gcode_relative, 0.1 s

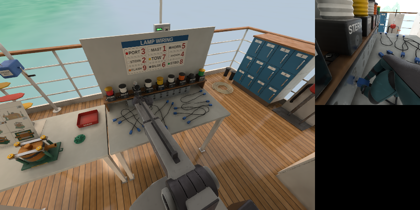R 821 -152 47, 58 -11 -81, -17 -98 1, 0, tips 15 37 121, 16 61 122, 7 33 70, -8 29 64, -17 31 56. Base. Camera 27 135 836, 64 -31 -71, -44 -90 0

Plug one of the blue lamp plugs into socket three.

G91 G1 X0.3 Y0.9 Z0.1
